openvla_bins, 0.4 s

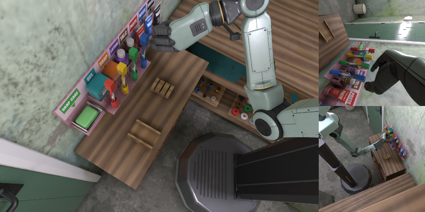R 0 -210 652, -69 -23 68, -60 71 -36, 25, tips 20 25 149, 20 87 151, 8 52 89, -13 49 80. Camera 1654, 7 -36 -93

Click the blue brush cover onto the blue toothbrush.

167 146 115 128 128 128 110 128 117 128 128 139 128 128 128 128 128 128 128
